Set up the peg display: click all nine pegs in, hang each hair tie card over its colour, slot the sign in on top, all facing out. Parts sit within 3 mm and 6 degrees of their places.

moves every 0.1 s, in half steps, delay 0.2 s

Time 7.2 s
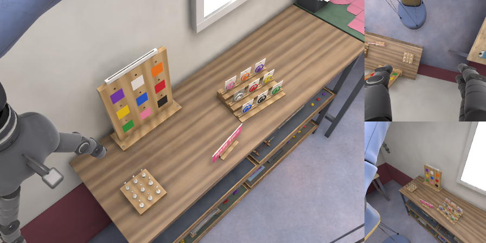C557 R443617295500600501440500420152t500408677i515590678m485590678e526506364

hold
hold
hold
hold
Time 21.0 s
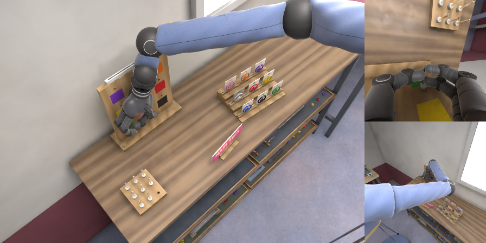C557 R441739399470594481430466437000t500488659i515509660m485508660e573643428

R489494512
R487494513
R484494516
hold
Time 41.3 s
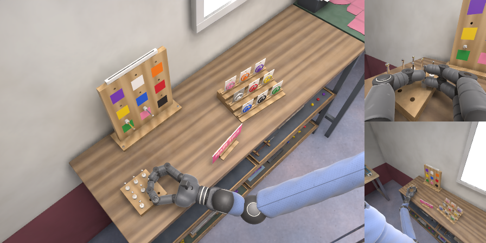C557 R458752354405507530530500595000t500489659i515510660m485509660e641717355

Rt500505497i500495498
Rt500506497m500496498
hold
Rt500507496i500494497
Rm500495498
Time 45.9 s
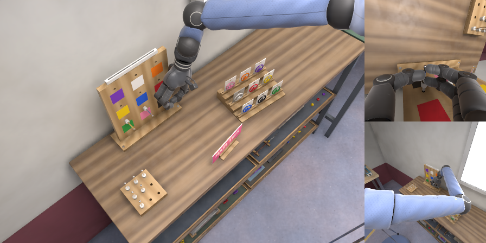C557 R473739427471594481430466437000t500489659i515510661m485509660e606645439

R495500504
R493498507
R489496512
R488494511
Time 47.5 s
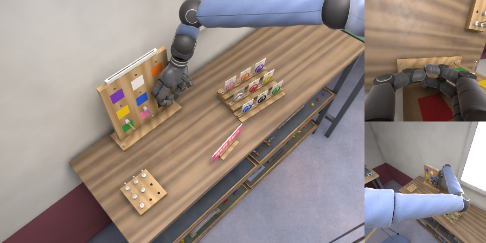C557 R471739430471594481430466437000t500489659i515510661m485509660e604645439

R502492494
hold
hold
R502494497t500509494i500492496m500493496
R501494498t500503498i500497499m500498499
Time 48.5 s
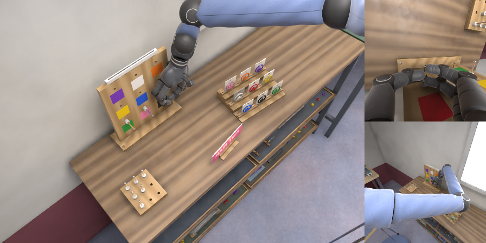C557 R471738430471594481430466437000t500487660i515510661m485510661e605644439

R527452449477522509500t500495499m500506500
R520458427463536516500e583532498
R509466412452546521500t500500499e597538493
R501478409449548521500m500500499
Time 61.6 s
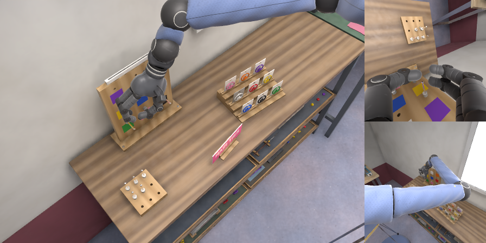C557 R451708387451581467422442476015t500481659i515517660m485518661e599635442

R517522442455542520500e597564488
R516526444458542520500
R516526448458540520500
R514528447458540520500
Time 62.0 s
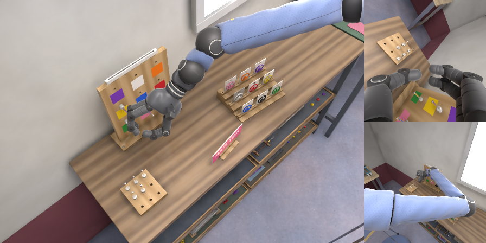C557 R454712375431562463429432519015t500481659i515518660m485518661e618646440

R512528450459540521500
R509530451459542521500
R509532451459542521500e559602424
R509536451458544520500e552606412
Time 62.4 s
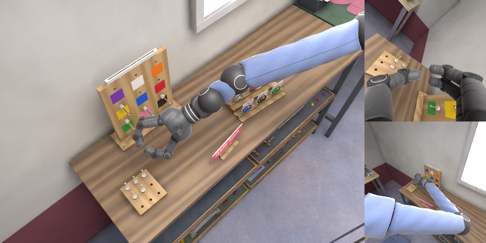C557 R456717365415542470448436556015t500481659i515518660m485518661e632666429

R508536452458544520500e545610398
R508538452457546521500e538614379
R507538454457546521500e528614365
R507544454457548521500e521614348
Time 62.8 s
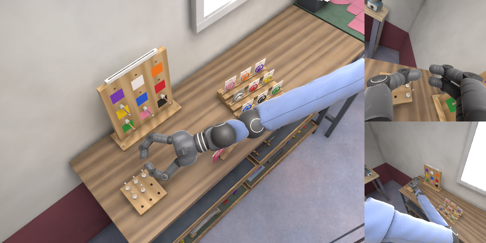C557 R458723356404524487477453585015t500481659i515518660m485518661e641687410

R507548454454550522500e511610329
R507546457455550520500e502596325
R507544464462542518500
R507536476472532513500
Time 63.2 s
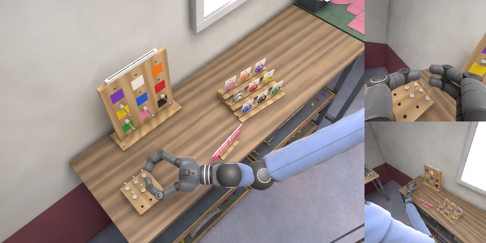C557 R459732348402510514513484598015t500481659i515518660m485518661e644708378

R507528486483522508500
R504518491489514505500
hold
hold
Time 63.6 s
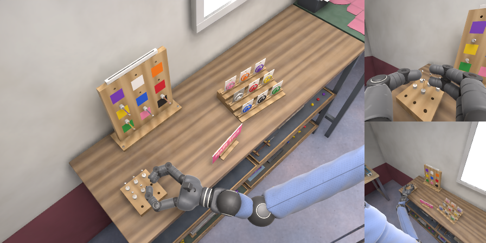C557 R460738346405507529529500596015t500481659i515518660m485518661e643716360

hold
hold
hold
hold
hold
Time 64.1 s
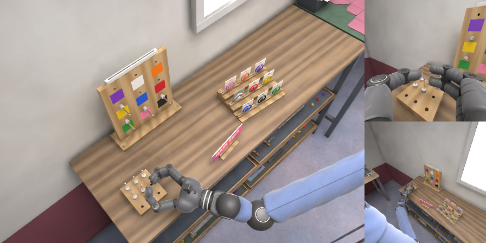C557 R460738345405507530530500595015t500481659i515518660m485518661e643716359

hold
R498512499
R497526501
R492542502
R486548503e480504494
R477548506e471502497
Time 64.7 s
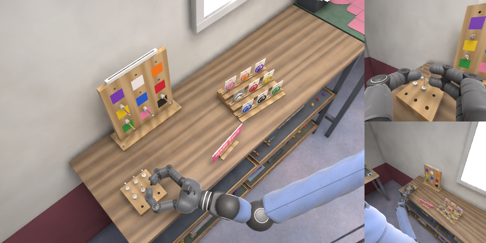C557 R459742346405507530530500595015t500481659i515518660m485518661e642717357

R467538509
R466522508
R474510507
R486500503
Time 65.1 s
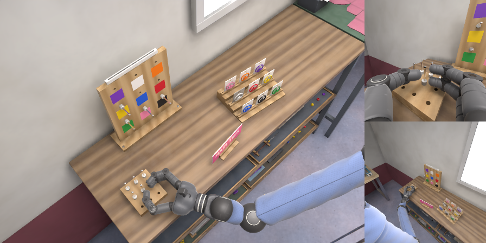C557 R454751348405507530530500595015t500481659i515518660m485518661e635717356

hold
hold
hold
hold
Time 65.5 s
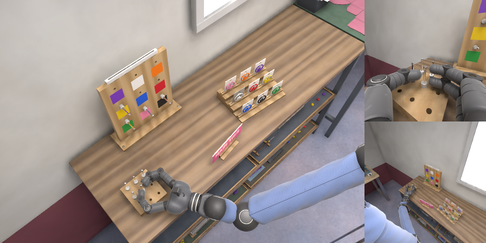C557 R451752349405507530530500595015t500481659i515518660m485518661e633717355

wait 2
Rt500507500i500495500m500494500
hold
Ri500495500m500494500
Rt500504499i500494499m500494499
Rt500504500i500495500m500494500
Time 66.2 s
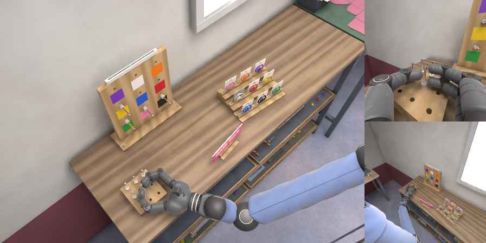C557 R451752349405507530530500595005t500486659i515514660m485513661e633717356

Rt500499500i500499500m500498500
Rt500502497i500498498m500499498
Rt500503497i500497498m500497498
Rt500505497i500496498
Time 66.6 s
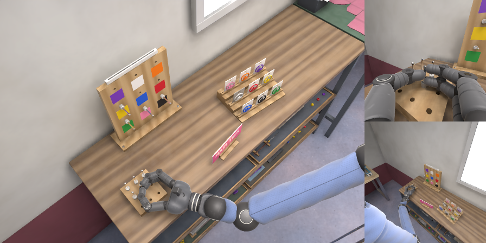C557 R451752349405507530530500595000t500488659i515510660m485509661e633717356

Rt500505498m500496499
Rm500496498
Rt500506497i500495498
Rm500495497
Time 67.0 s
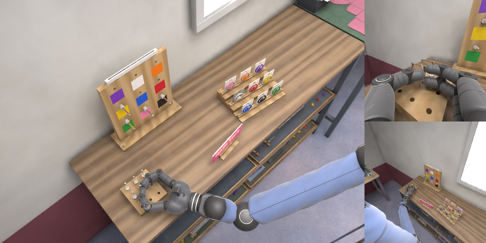C557 R451752349405507530530500595000t500488659i515510660m485508660e633717356

R501490498
R499476497t500507496i500494497
R507458500507494497500
R522444507517484492500t500508495i500493497m500494497e530474581
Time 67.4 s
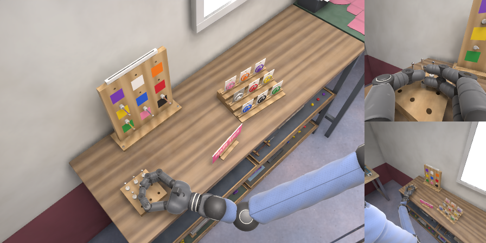C557 R451751349405507530530500595000t500488659i515510660m485508660e634717356

R536436522529472488500e557458613
R546430536543458483500t500509494i500492496m500493496e584446619
R548430540548450479500e583432623
R543436541548450479500t500510493i500491495m500492495e556412646
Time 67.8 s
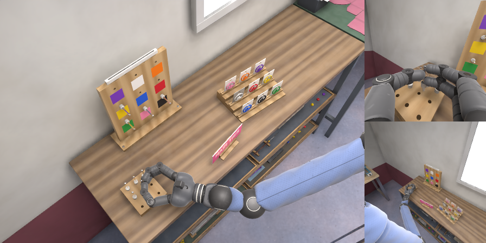C557 R456740351402510518516484597000t500489659i515509660m485508660e645710374

R534444542546452482500
R528452545544452481500t500511493m500491495
R524458547545452480500
R521458551545454480500t500512492i500490494
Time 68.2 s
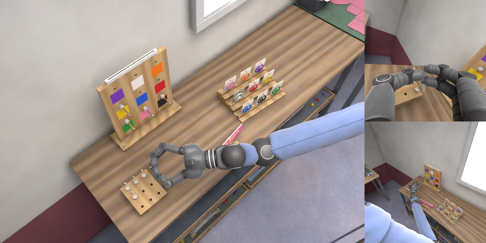C557 R464728360403522490480452586000t500489659i515509660m485508660e652691403

R516462552542454480500
R511468551542454480500
R508468553542456480500
R505474554542458480500e438400574
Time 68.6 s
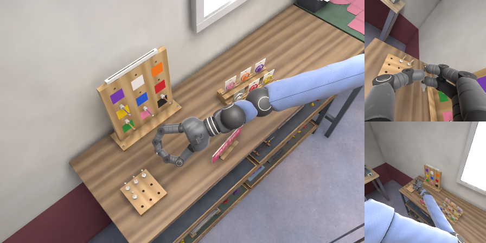C557 R468721370414541471450434556000t500489659i515509660m485508660e647669426

R500476558541458479500e428406565
R497476558542456477500
R494480559543456479500
R488482562543458479500
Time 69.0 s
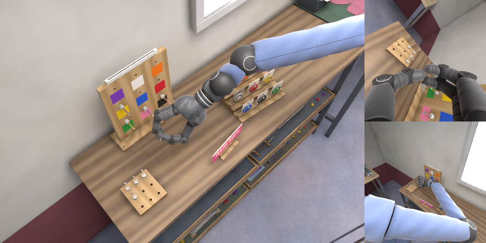C557 R469717381430561463430431518000t500489659i515509660m485508660e634651439

R485486562543458479500
R477488566545456480500
R474490571546454478500
R472494563541460479500
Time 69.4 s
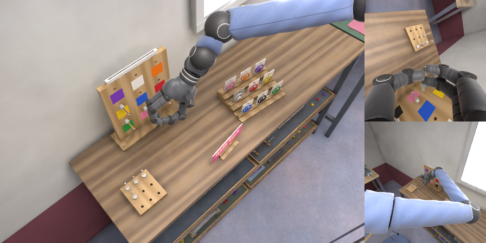C557 R467715395450580466423441475000t500489659i515509660m485508660e614637444

R474494550533470484500
R479496534524480490500e431460495
R487496520517488492500
R494496508
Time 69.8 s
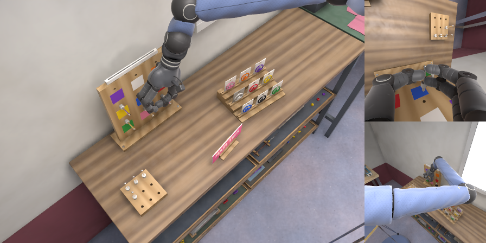C557 R462715408467592478428461442000t500489659i515509660m485508660e596626444

R497498501504498498500
hold
hold
hold
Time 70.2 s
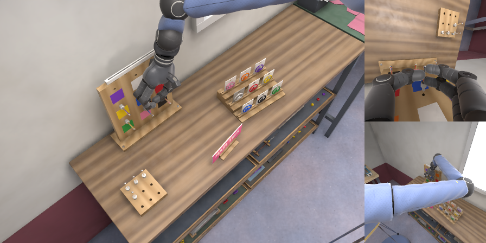C557 R461715410471594482430466437000t500489659i515509660m485508660e592624444

hold
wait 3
R495496504
R488496511500498500500
R487498513
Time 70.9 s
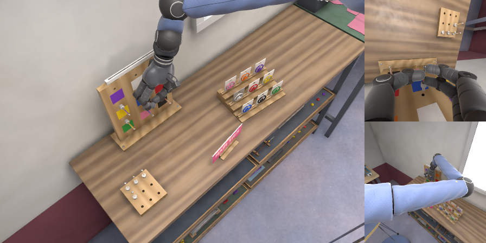C557 R461715410471594482430466437000t500489659i515509660m485508660e592624444

R490502508
R491504503
R492504502
R493502503
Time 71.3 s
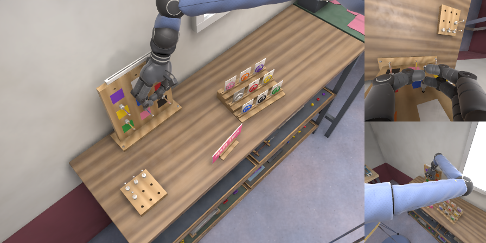C557 R458715412471594481430466437000t500489659i515509660m485508660e590623443

R493500503
R493498507
R491496510
R489494509
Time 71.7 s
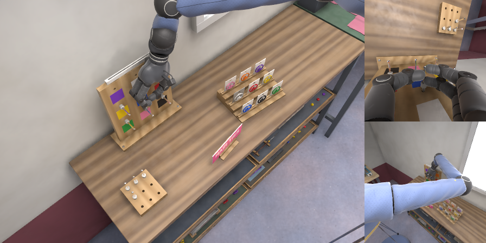C557 R457716414471594481430466437000t500489659i515510660m485508660e589624442

R488494511
R486492517
R485492519
hold
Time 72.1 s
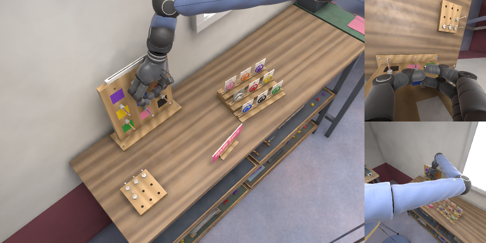C557 R455716415471594481430466437000t500489659i515510661m485508660e587623442

R489494509
hold
hold
R498492503
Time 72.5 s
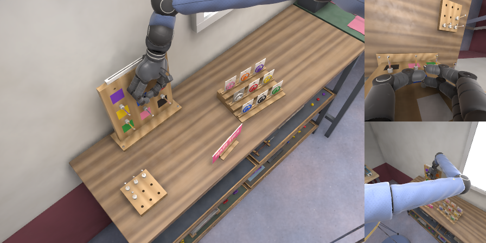C557 R455716416471594481430466437000t500489659i515509660m485508660e586623442

R505490496
R506490494
hold
hold
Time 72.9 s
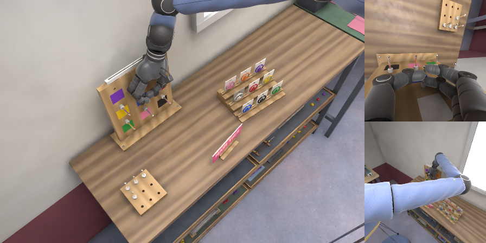C557 R455716416471594481430466437000t500489659i515509660m485508661e587623442

Rt500512492m500490493
hold
hold
R501492496t500506496i500495498m500495497
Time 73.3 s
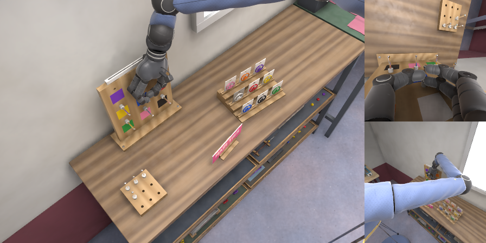C557 R455715416471594481430466437000t500489659i515509660m485508661e588623442

Rt500499500i500499500m500500501
Rt500498500i500501500m500502500
R505494496t500497500i500503500m500504500
R511486495t500496500i500505500m500505500
R516474491499502502500t500494500i500508500m500509500
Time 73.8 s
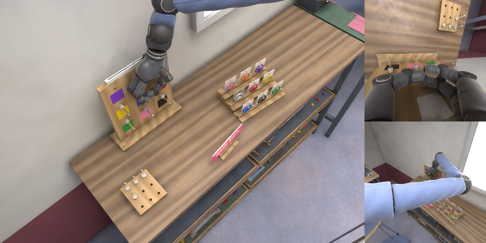C557 R455715416471594481430466437000t500487659i515510660m485509661e588623443

R527462477489512505500t500495499i500506500m500507499
R539464456476524510500
R539476442463536516500e601538515
R531492429453544519500e610548509
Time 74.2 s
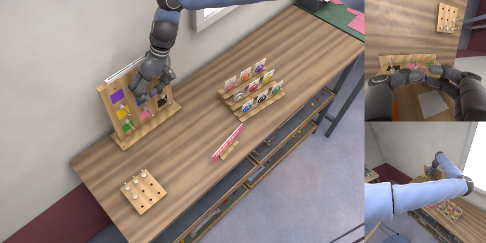C557 R460709413467592479428461443013t500481659i515517660m485517660e598624445

R519502429452546521500e606546504
R509512433452544521500e597532503
R504516437452544521500e590536495
R501520441454542522500e584560482
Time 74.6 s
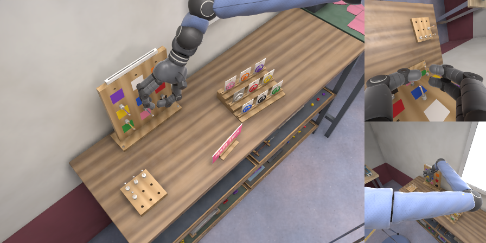C557 R464708399448578466422440482015t500481659i515518660m485518660e618632447

R503524442455542520500
R501524445457542521500
R497526447458544520500
R497530447458544520500
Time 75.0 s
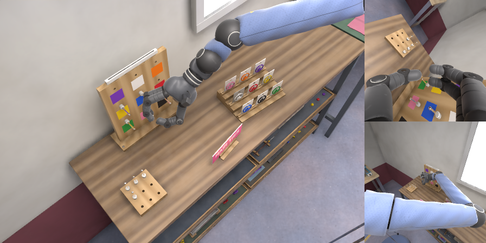C557 R464712387428558463432432526015t500480659i515518660m485518660e634646442

R493530449457542521500
R493532449457544521500e541604424
R493534449457546521500e532608413
R492536451457546521500e525616399
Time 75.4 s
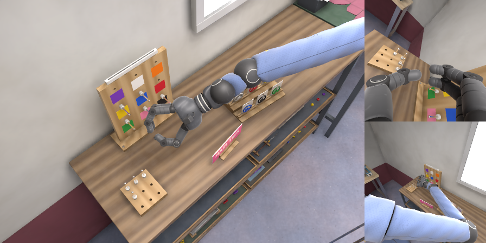C557 R463717377411537472454438564015t500480659i515518660m485518660e643666429

R493544449454548522500e517628379
R491544453454550522500e507630360
R492548451452552521500e500626343
R491548456454550522500e489616334
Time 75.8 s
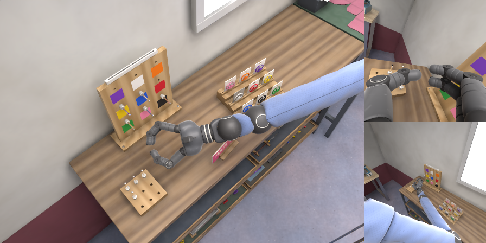C557 R461724368402519494486460591015t500480659i515518660m485518660e646690406

R497548462461544519500e487596344
R499544473468538515500e486574367
R502536482477528509500
R503526488487518505500
